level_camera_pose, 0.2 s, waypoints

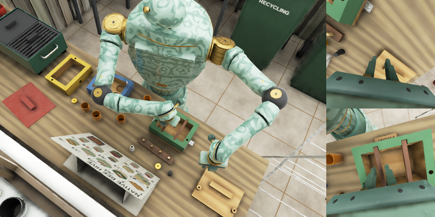R 99 1089 504, 14 97 22, 84 0 -54, 25. L 272 1078 283, 0 100 -1, 99 0 -15, 25. Base. Camera 1175, 6 88 47, 100 -7 0
R525772376514597522584500446025 L568769321500600499599500485025 B500500500

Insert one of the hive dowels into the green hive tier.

R525772376513597521584500446025 L567769321500600500599500485038 B500500501
